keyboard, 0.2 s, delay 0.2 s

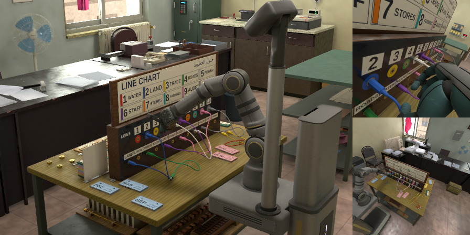R -72 756 1990, -40 86 33, 41 -16 90, 15, tips 14 20 90, 14 59 91, 5 37 61. Base. Camera 942, 0 32 95, 100 1 0

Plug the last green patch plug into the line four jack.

> d11 f5 s6 i2 q7 x1
